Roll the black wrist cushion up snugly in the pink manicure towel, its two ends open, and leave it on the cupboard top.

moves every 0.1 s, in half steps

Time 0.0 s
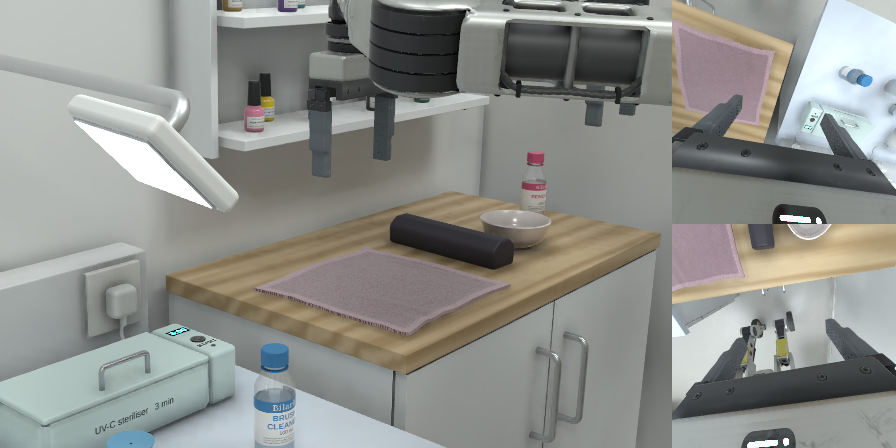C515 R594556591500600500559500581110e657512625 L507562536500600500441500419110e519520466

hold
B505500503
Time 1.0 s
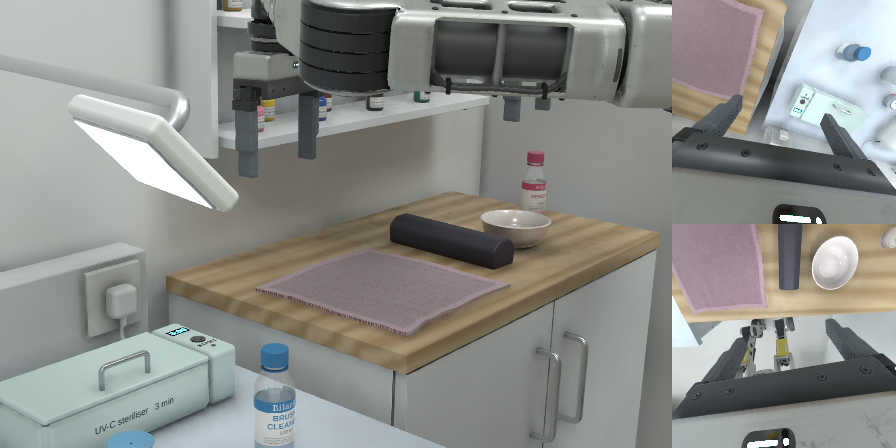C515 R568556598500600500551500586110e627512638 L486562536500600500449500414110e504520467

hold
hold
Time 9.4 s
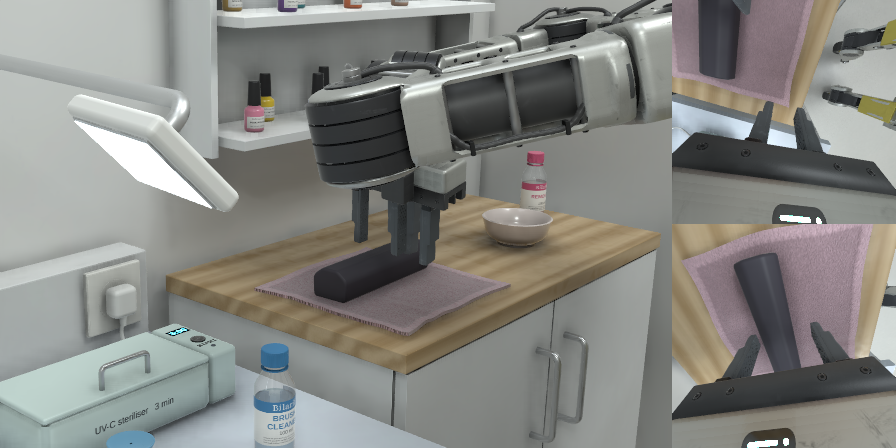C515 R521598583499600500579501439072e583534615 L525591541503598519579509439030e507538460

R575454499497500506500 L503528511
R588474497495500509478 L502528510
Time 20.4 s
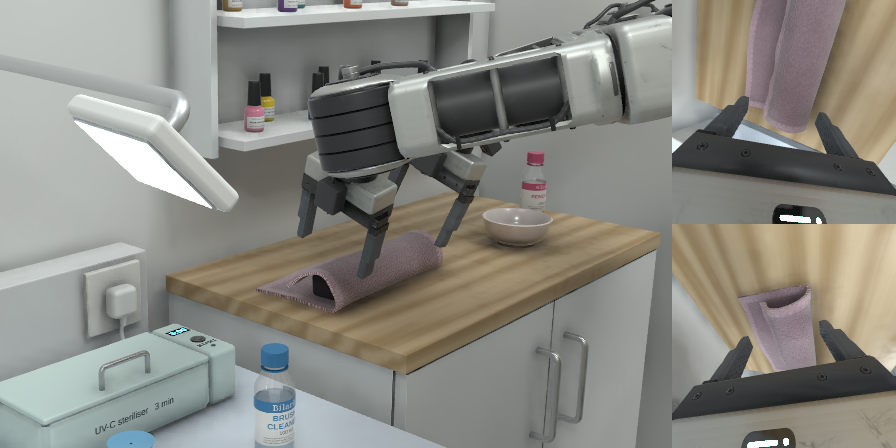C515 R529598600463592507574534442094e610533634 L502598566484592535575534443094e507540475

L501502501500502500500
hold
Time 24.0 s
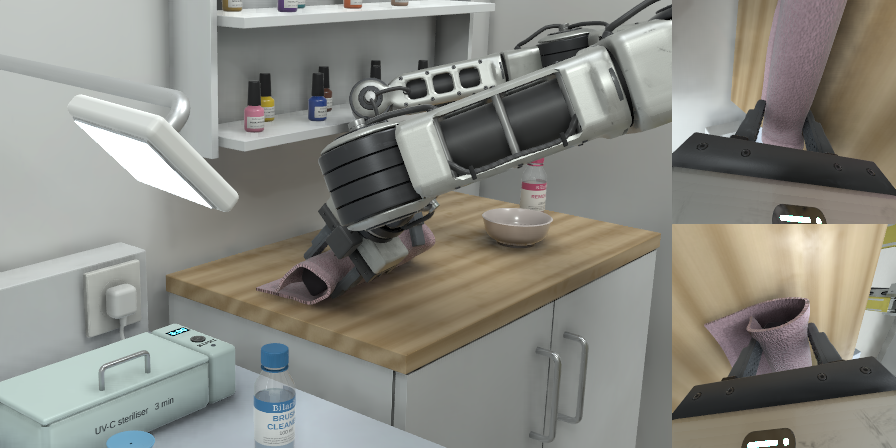C515 R525607602520592467574464443061e584539616 L498606570454571553557570456050e510550472

L500500500500500500496
hold
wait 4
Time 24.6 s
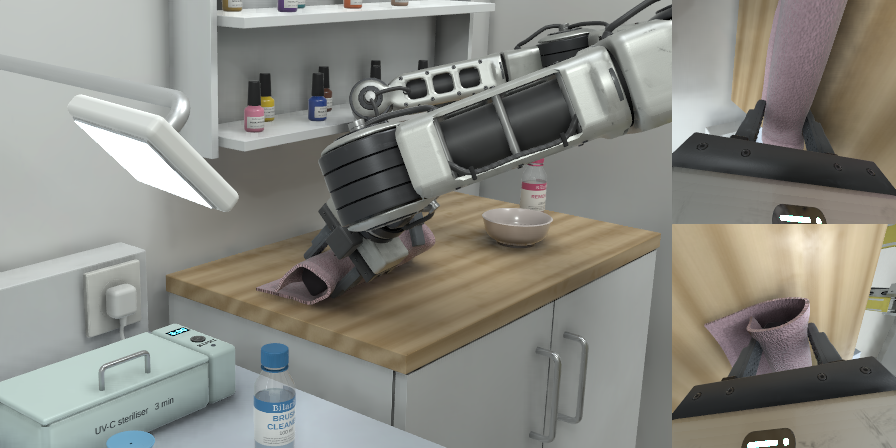C515 R525607602520592467574464443061e584539616 L498606570453571553556570456050e510550472

R500500500501500501519
hold
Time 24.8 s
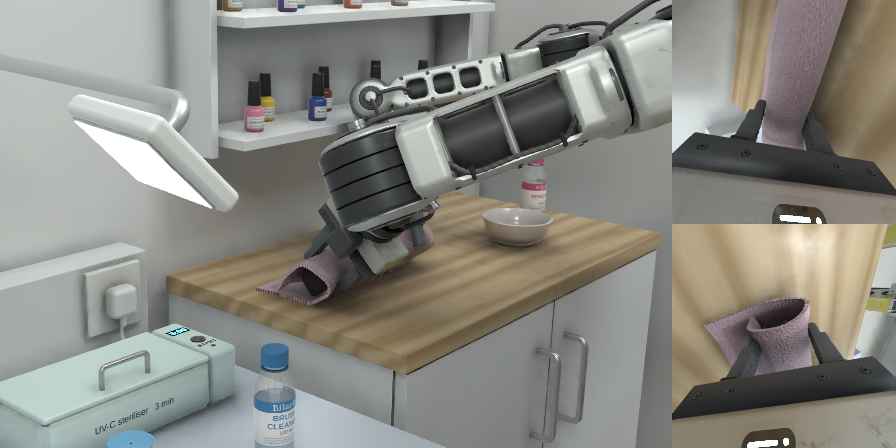C515 R525607602520592467574464443078e585539616 L498606570453571553556570456049e510550472

hold
hold
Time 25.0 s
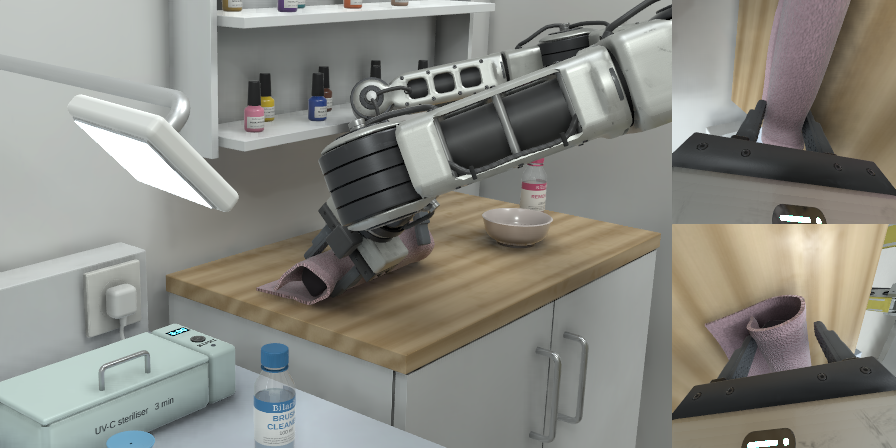C515 R525607602519593467574464443080e585539616 L498606570453571553556570456049e510550472

R500496500501500501516 L499502499497500494500
R499486501506500508500 L496502502488500483500
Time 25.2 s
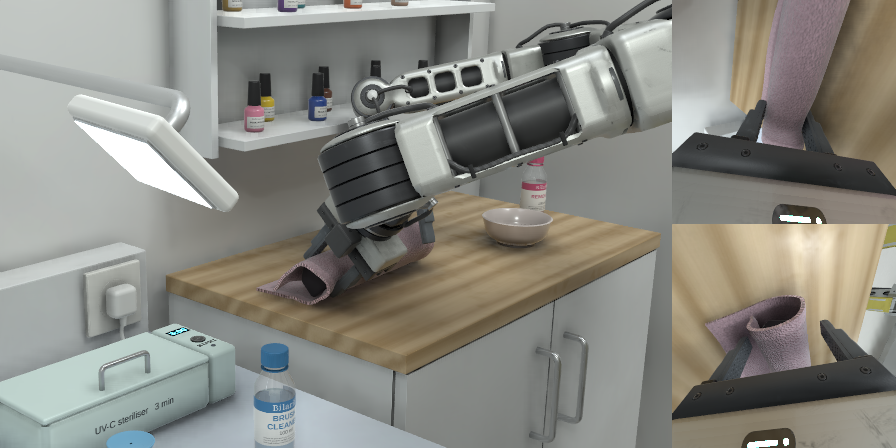C515 R525606602518593469574466442096e585539616 L498606570456573552559567455049e510550472

R496476504512500517508 L494502503479500475500
R495468506518500522500 L494500503477500472500e490462534
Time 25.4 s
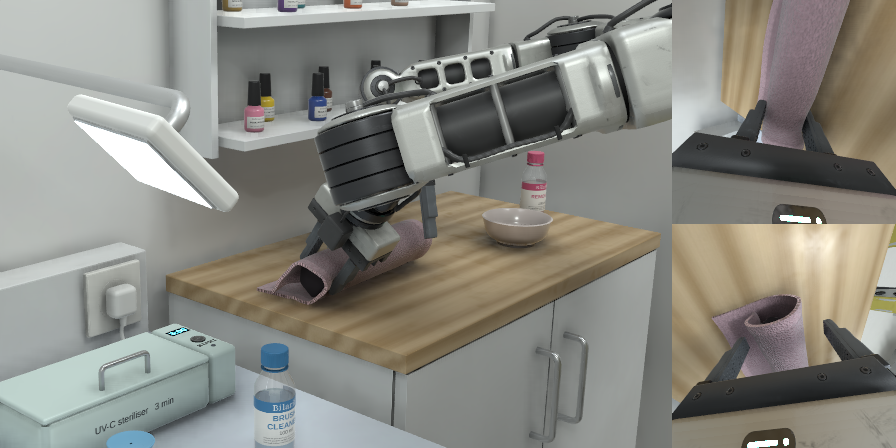C515 R525603603511596474576475441104e588537620 L497606571463581546565557450049e509547475

R493468504519500523500 L493500504476500470500
R490476507519500523500 L493502504476500470500
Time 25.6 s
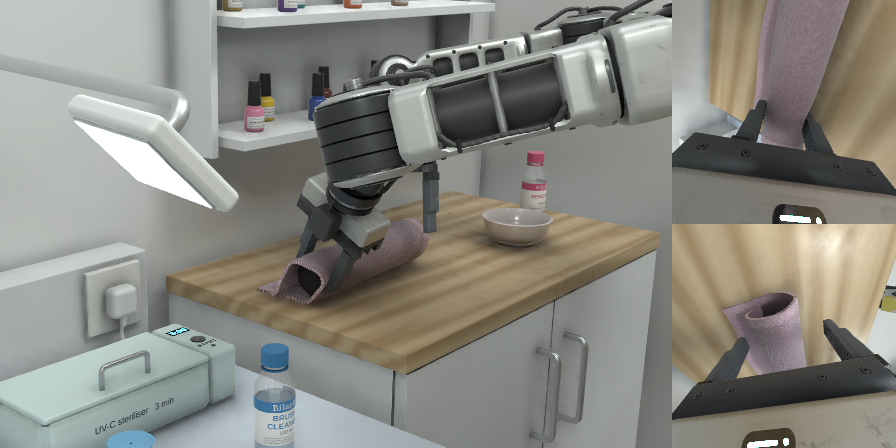C515 R524600603502598481578487439104e592534624 L496606571473588538571545445048e508543478

R488486510518500522500 L495502506478500471500
R485494513515500519500 L496502504478500471500
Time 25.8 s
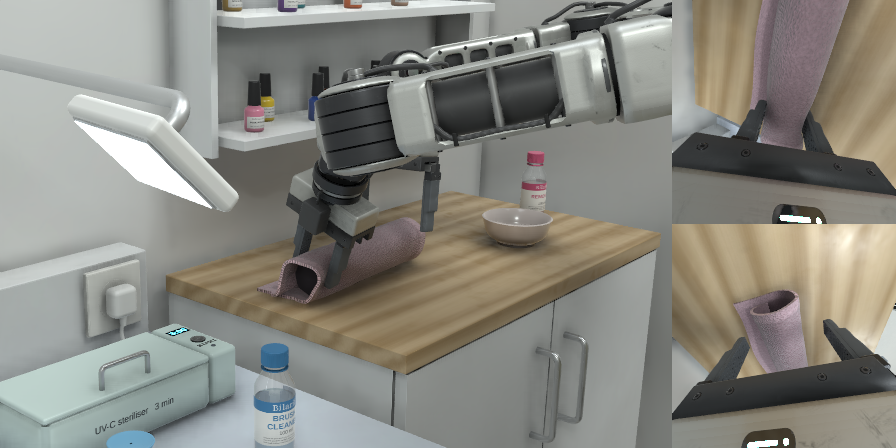C515 R522598604494599488579497439104e595532626 L495606572483594530575533442048e508541483

R482502513512500517494 L496502504476500470500
R479506516509500511500 L496502504476500470500
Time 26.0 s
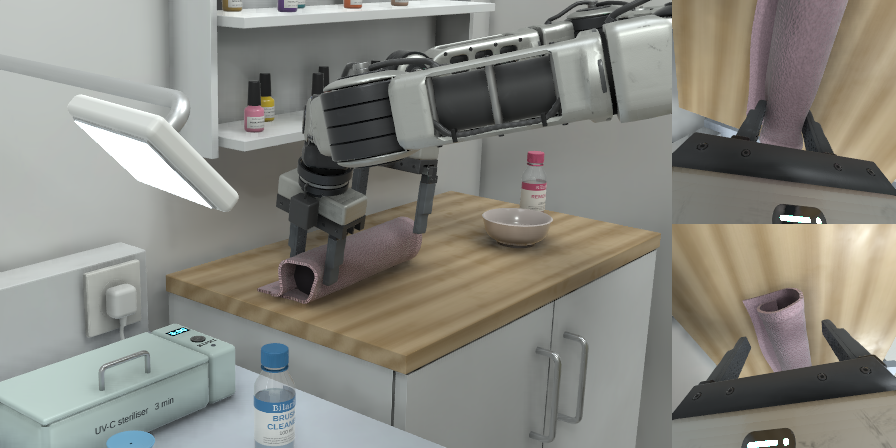C515 R520599606488599492579505439098e596532627 L495606572494597522578518440048e509540488

R479508516504500507490 L495502506478500471500
R479510516503500506500 L495504506479500472500
